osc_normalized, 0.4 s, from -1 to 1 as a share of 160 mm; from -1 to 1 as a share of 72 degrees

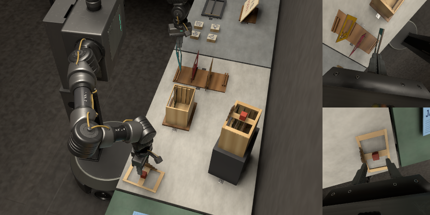R 341 -474 97, 0 0 -100, -23 -97 0, 54. L 412 152 278, 0 1 -100, -96 -29 -1, 2. Camera 543 -1246 1428, -10 64 -76, 99 16 0

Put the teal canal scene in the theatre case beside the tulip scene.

[0.000, 0.000, 0.000, 0.000, 0.000, 0.000, 0.02, 0.040, -0.332, 0.014, 0.002, -0.005, 0.523, 0.99]
